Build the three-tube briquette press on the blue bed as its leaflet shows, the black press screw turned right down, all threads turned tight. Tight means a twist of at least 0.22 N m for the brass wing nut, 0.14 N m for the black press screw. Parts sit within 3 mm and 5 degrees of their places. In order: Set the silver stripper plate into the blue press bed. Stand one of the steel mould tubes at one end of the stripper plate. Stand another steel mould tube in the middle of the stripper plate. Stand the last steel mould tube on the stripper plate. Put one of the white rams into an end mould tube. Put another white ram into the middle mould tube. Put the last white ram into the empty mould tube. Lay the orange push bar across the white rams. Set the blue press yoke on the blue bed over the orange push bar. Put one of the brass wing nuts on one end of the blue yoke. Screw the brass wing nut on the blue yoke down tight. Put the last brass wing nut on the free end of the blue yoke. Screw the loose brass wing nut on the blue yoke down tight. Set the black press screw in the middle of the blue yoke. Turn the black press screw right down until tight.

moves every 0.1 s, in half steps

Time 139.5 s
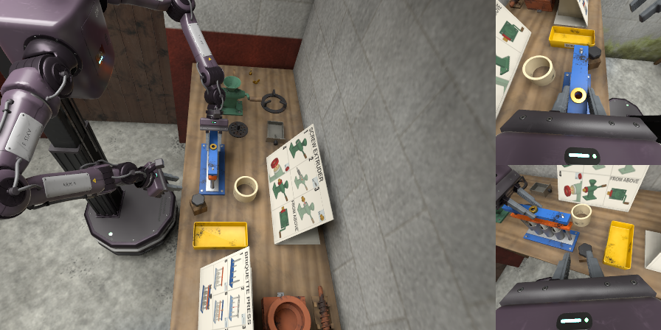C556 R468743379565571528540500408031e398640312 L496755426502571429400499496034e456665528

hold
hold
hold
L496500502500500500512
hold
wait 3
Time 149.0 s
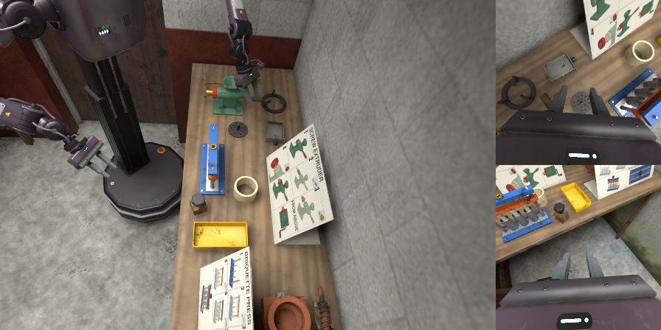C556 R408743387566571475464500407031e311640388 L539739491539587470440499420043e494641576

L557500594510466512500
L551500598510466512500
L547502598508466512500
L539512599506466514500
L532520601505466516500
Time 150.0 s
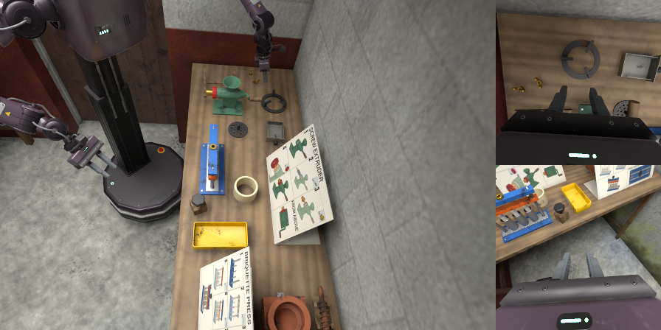C556 R408743387566571474464500407031e311640388 L554754542521598500500499400043e492640579

L485562586500468514500
L483562585500468514500
L485560584498468514500
L485558580496470512500
L485552574496472512500e519528473
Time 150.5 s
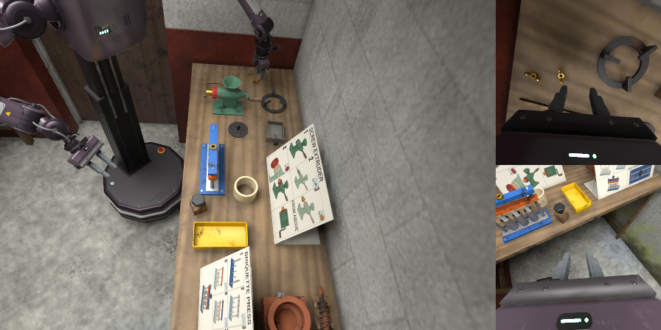C556 R408743387566571474464500407031e311640388 L549774568506600501533499406043e495646574

L488542562498476510500
L494532546498480506500
L489524536498486506500
L493514520498492502500
L496504510500496500500
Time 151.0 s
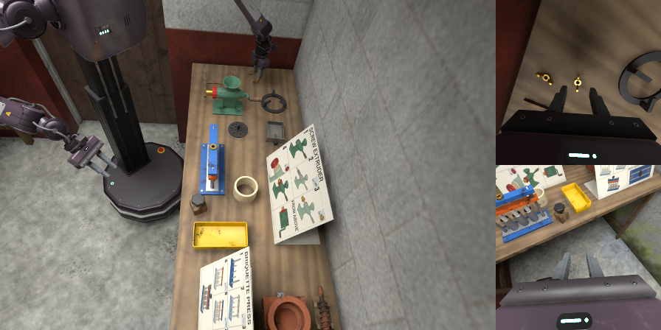C556 R408743387566571474464500407031e311640388 L548781578500600500547500412043e498653569

L496500502
hold
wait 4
L498496500
hold
hold
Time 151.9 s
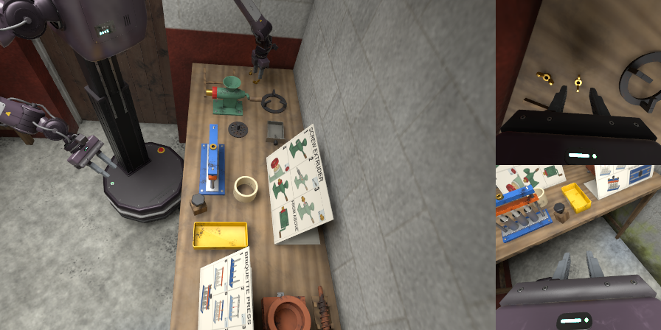C556 R408743387566571474464500407031e311640388 L548781578500600500547500412043e498653569

hold
L496516498
L496536498
L496544500
L498540500
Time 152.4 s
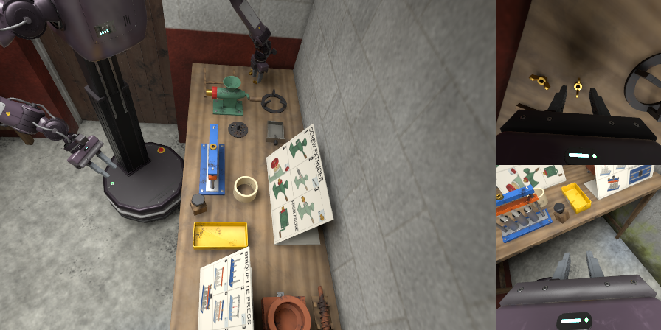C556 R408743387566571475464500407031e311640388 L548789578500600500547500412043e499659565

L498532500
L498524500500500500460
L498516502500500500460
L498508500500500498460
L498502500
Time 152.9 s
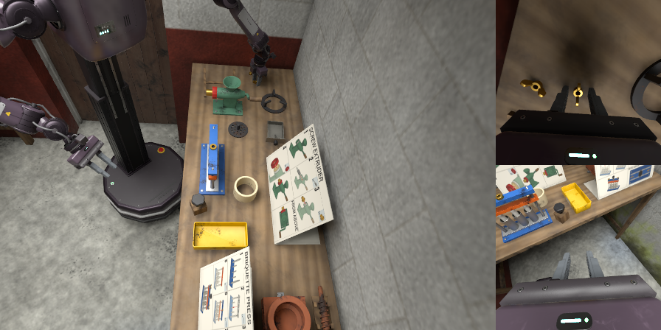C556 R408743387566571474464500407031e311640388 L548794578500600500547500412030e498667560

L496500500500500500463
L498498500
hold
hold
hold
L498476498
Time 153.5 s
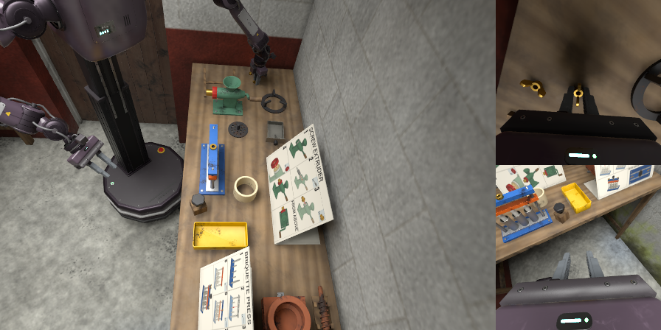C556 R408743387566571474464500407031e311640388 L548794578500600500547500412017e498667560

L496452494500502500500
L487436482500504500500
L477428461500506500500
L474422447500508500500
L470422439500510500500
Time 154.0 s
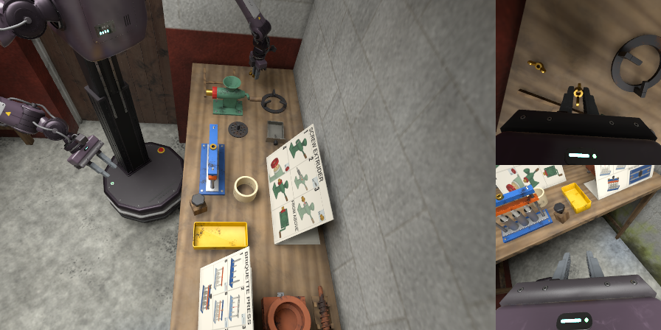C556 R408743387566571474464500407031e311640388 L544775568501600500542500409017e496648572

L468422435500512502500
L470422435500512502500
L470422435500510502500
L470424435500510500500
L468430431500510500500
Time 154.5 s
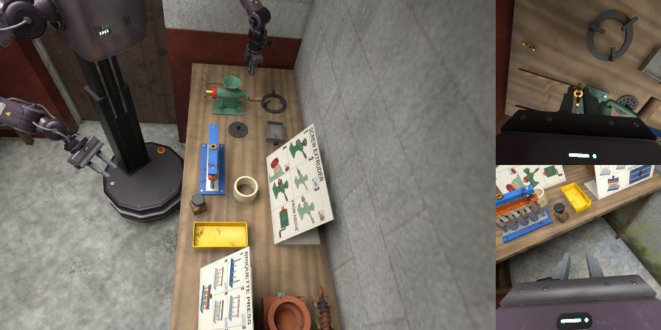C556 R408743387566571474464500407031e311640388 L536754550501600500532500405017e488638582

L465436427498510502500
L461448419498512502500
L459462414500512500500
L459478406500510500500
L457488406500510502500
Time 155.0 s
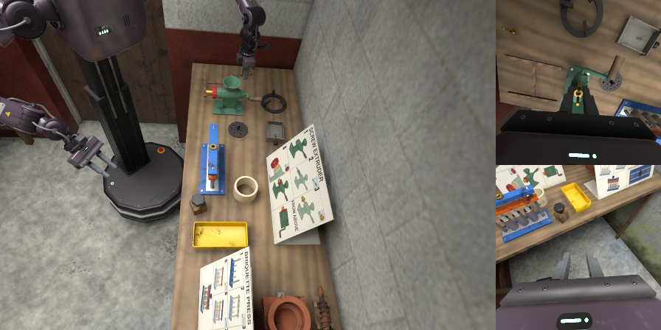C556 R408743387566571474464500407031e311640388 L525743526500600500522500402017e489638581

L457494404500510500500
L457498404500510500500
L455500406500512500500e546522446
L455500408500510500500
L457498406500510500500
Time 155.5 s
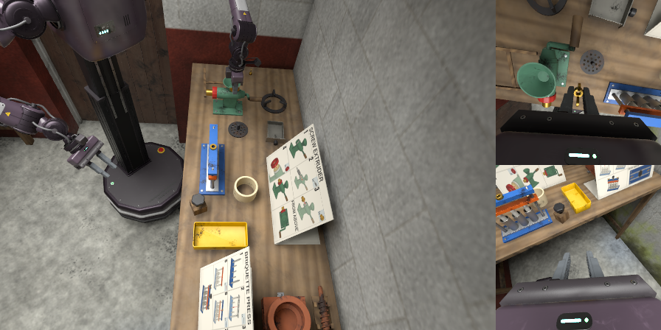C556 R408743387566571474464500407031e311640388 L514743499500600500512500401017e500644568

L455500406500510502500
L457498406500510500500
L457498406500510500500
L455498406498512500500e527518407
L455498408498512500500e524504401
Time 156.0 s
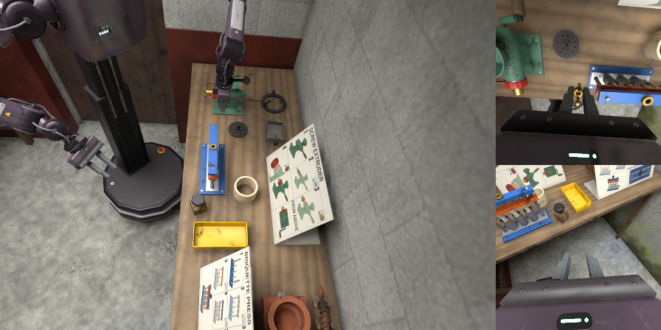C556 R408743387566571475464500407031e311640388 L502743473500600500501500400017e510651544

L461498417498508500500e517494405
L467498429500508500500e511488412
L474500447500506500500e504492430
L481506461500504500500
L489514478
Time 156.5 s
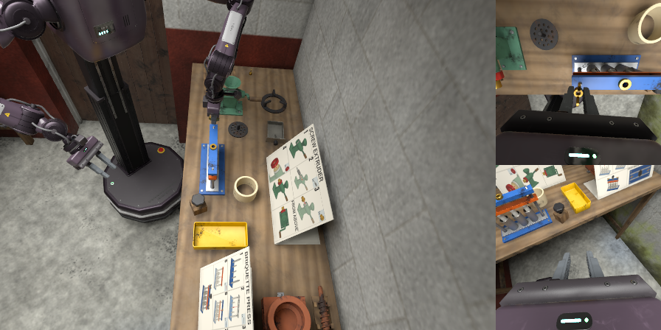C556 R408743387566571475464500407031e311640388 L494744456500600501495500400017e512649523

L494518492498502500500
L498520500
L500518504
hold
L500502502
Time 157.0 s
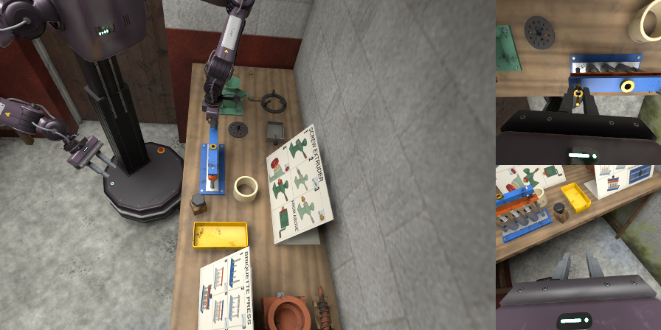C556 R408743387566571475464500407031e311640388 L494748455500600500494500400017e512652521

hold
L500498502
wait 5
L500500504
hold
hold
L500498504
hold
L500500502
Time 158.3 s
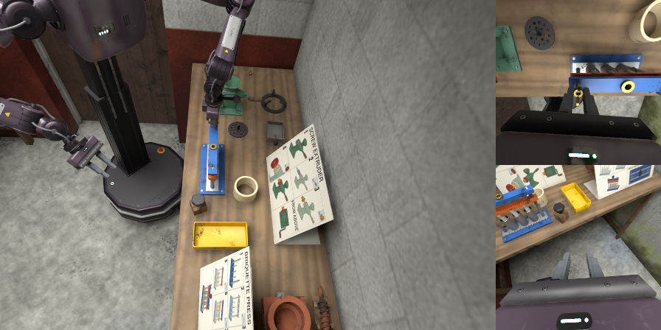C556 R408743387566571475464500407031e311640388 L494749456500600500494500400017e512652522

L502508504
L502516506
L502516504
L500512502
hold
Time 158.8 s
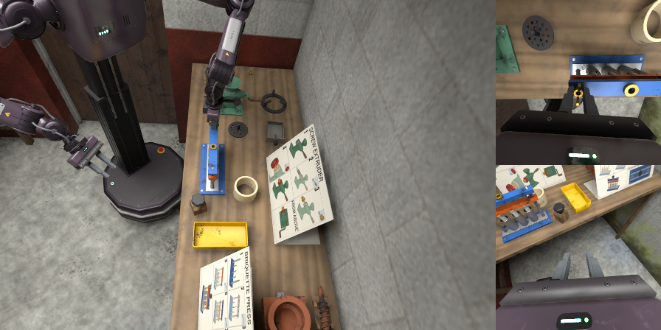C556 R408743387566571475464500407031e311640388 L495752456500600500494500400017e511653522

hold
hold
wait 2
L498502504500542500500
L498502502500584500500
L498502502500598498500
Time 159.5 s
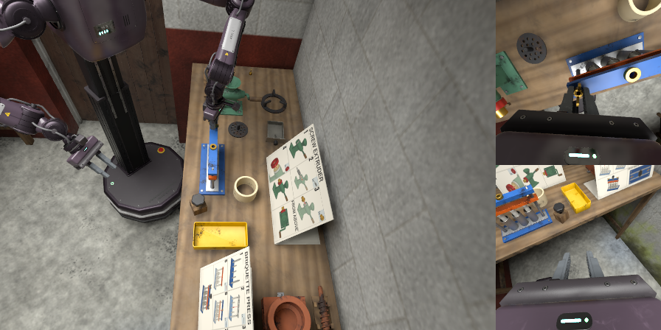C556 R408743387566571475464500407031e311640388 L495752456500600500455500411017e512652521

L498502502500598498500e503480484
L498502502502598500500
L498502502502600500500
L498502502500600500500
L500502502500598500500
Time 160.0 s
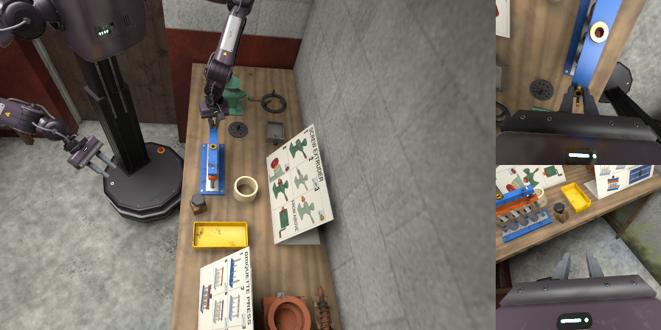C556 R408743387566571475464500407031e311640388 L495752456500600500401500484017e512647518

L500502502500598500500e501478484
L500502502500600500500
L500502502500600500500
L500502502500598500500
L500502502500598500500
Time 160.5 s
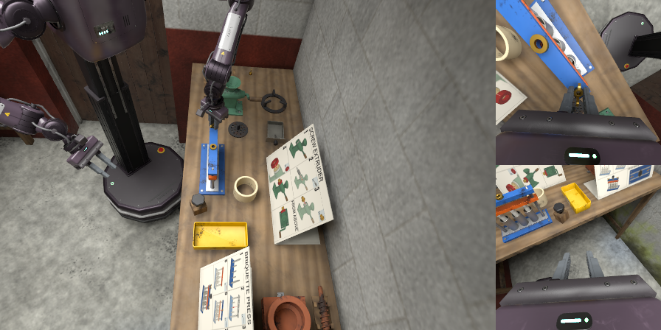C556 R408743387566571475464500407031e311640388 L495752456500600500429500571017e512641515

L500502502500598500500
L500502502500598500500e497474478
L500502502500592500500
L500502502500556500500
L500502502500518500500
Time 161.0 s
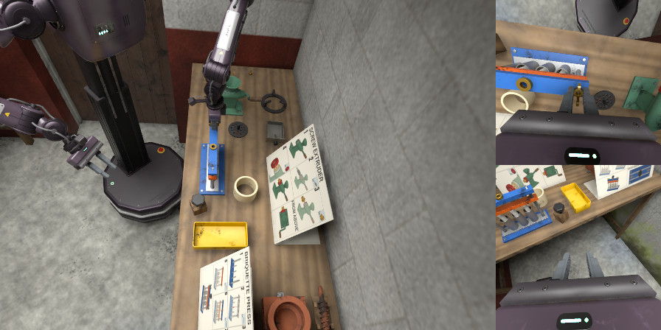C556 R408743387566571475464500407031e311640388 L495752456500600500493500600017e512636511

hold
hold
L500502502500500500535
hold
hold
hold
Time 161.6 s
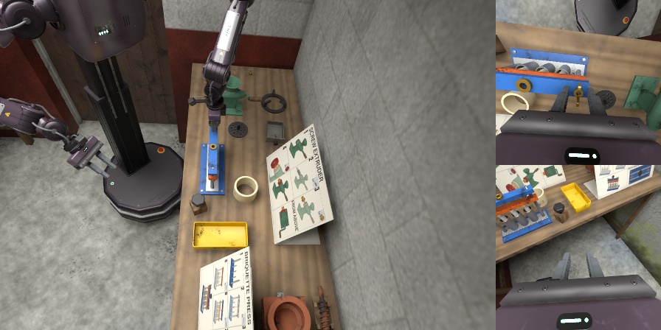C556 R408743387566571475464500407031e311640388 L495752456500600500494500600042e512636511

hold
hold
L498498504500476500500
L498498504500436500500
L500498502500408500500
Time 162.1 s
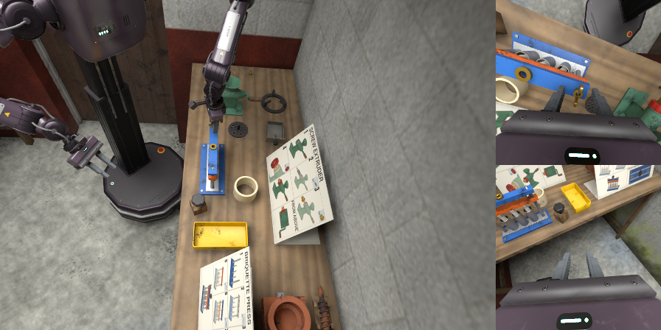C556 R408743387566571475464500407031e311640388 L494752456500600500462500592052e512637512

L502500502500398500500
L500500504500398500500
L500500504500400498500
L500498502500400498500
L500498502498398500500e500514508
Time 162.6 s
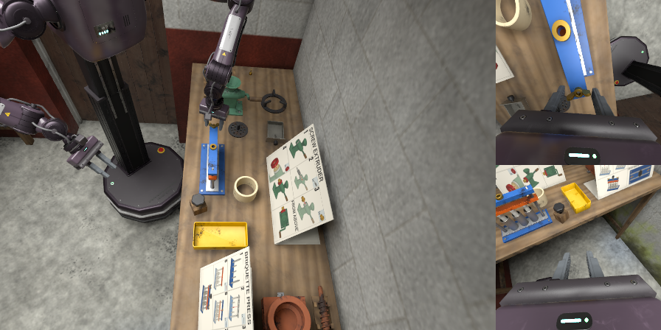C556 R408743387566571475464500407031e311640388 L495752456500600500402500519052e512644516

L498500502498398500500
L498500502500400500500
L500500504500400500500
L500500504500398500500
L500498502500398500500
